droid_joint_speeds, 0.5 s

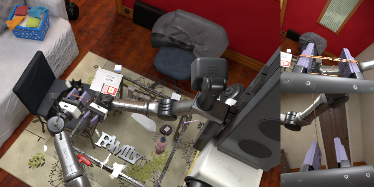R joints 36 -2 -22 52 -52 75 -101, 593 46 1332, 0 91 42, 100 0 1, 30. L joints 63 23 -58 70 -36 53 122, 638 7 1486, 0 -100 2, -93 1 36, 54. Torso joints 732. Base. Camera 191 420 2482, 19 -47 -86, -88 -46 6

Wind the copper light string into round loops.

[0.00, 0.00, 0.00, 0.00, 0.00, 0.00, 0.00, 0.68, 0.13, 0.12, -0.32, 0.13, 0.37, -0.16, 1.36, 0.43, 0.000, 0.000, 0.000, 0.000]
